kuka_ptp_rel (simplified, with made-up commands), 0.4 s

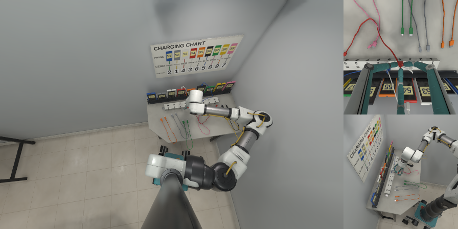R joints 80 38 -92 130 65 -85 13, 491 -36 132, 23 8 -97, 17 98 12, 14, tips 0 -14 199, 12 8 199, -9 5 198. Torso joints 430. Base. Camera 38 4 1079, 35 7 -93, 20 -98 0

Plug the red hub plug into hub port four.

GRIP(0.0)
